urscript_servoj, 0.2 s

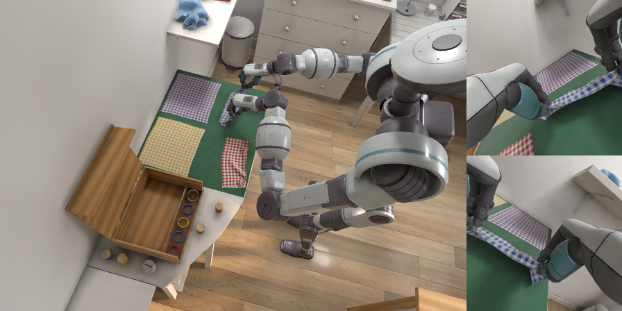R joints 9 51 -8 121 21 -51 36, 604 -367 84, 26 1 -96, 96 2 26, 0, tips 21 41 153, 30 59 154, 6 58 154. L joints 50 8 -68 106 -15 -92 68, 598 -186 84, 26 0 -97, -97 -2 -26, 0, tips 21 -48 154, 29 -65 155, 6 -59 154. Torso joints 521. Base. Camera 440 741 1328, 7 -49 -87, -95 -29 9
servoj([0.1561, 0.8863, -0.1368, 2.1091, 0.3646, -0.8862, 0.6226]) # right
rq_move(255) # right
set_thumb([0.021, 0.041, 0.153]) # right
set_index([0.030, 0.059, 0.154]) # right
set_middle([0.006, 0.058, 0.154]) # right
servoj([0.8674, 0.1401, -1.1900, 1.8538, -0.2615, -1.6060, 1.1878]) # left
rq_move(255) # left
set_thumb([0.021, -0.048, 0.154]) # left
set_index([0.029, -0.065, 0.155]) # left
set_middle([0.006, -0.059, 0.154]) # left
set_torso([0.521])
set_base([0.000, 0.000, 0.0000])

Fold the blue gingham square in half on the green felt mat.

servoj([0.0775, 0.8617, -0.1000, 2.1201, 0.3046, -0.8138, 0.6356]) # right
set_thumb([0.022, 0.048, 0.151]) # right
set_index([0.029, 0.054, 0.153]) # right
set_middle([0.006, 0.057, 0.153]) # right
servoj([0.8393, 0.1522, -1.2228, 1.8658, -0.3269, -1.5910, 1.2194]) # left
set_thumb([0.023, -0.060, 0.151]) # left
set_index([0.029, -0.058, 0.153]) # left
set_middle([0.006, -0.058, 0.153]) # left
